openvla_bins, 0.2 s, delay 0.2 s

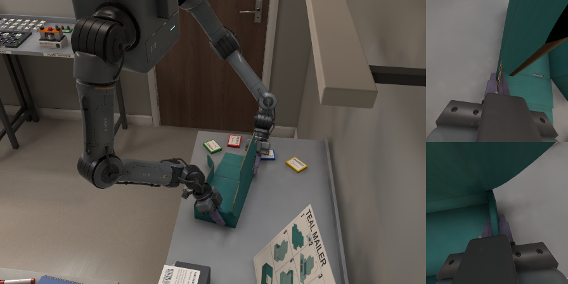R 30 280 1448, 47 78 42, -29 58 -76, 14. L 163 116 1628, -20 98 -7, -96 -18 22, 6. Base. Camera 1169, 0 -77 -64

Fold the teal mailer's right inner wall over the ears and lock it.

128 128 128 126 127 129 76 128 128 128 128 128 128 1 128 128 128
